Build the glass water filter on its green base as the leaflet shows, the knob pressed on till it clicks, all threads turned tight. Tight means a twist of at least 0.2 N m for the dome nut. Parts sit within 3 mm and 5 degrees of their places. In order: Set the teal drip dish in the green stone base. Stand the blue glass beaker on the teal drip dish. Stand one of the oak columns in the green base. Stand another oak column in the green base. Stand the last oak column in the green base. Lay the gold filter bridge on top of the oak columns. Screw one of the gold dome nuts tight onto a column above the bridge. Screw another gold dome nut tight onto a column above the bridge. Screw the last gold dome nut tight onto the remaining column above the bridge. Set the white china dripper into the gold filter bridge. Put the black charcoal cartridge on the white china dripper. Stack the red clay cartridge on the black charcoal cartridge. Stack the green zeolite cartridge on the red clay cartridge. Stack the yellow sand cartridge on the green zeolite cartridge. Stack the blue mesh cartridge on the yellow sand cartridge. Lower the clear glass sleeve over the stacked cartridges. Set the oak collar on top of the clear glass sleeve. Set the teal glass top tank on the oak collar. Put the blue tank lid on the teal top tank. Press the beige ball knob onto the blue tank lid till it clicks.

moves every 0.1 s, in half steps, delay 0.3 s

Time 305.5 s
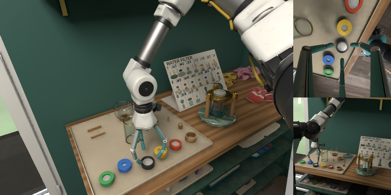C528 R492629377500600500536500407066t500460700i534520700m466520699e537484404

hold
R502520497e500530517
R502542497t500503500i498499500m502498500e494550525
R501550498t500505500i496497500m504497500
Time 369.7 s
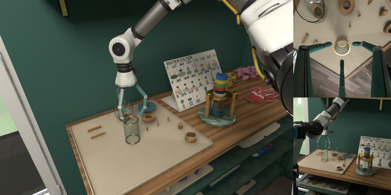C528 R475609416500600500565500424081t500453699i541524699m460523699e546481408

R501550498t500505500i496497500m504498500
R501534498
R502518497t500505500i496498500m504498500
Rt500505500i496498500m504498500
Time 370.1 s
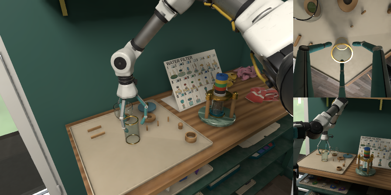C528 R475622416500600500565500424080t500454699i540523699m460523699e540488410

Ri496498500m504498500
Rt500504500i496498500m504498500
Rt500499500i496498500m499500500
Rt500504499i494497499m506496499
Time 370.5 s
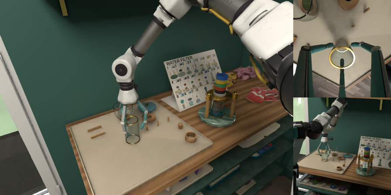C528 R475627416500600500565500424069t500460699i535520699m464521699e538490411

Rt500510499i488493498m513492498
R504494498t500515497i483490496m520489496
R519482504
R539466511i483490496m518489496
R565446520
R583430526t500512498
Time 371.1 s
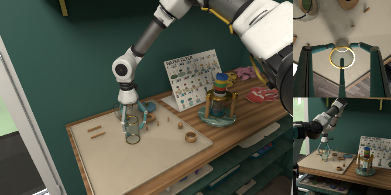C528 R475627416500600500565500424063t500463699i533519699m467520699e539490411

R595422530
R597418530e615466496
R599418531e611464488
R599418531
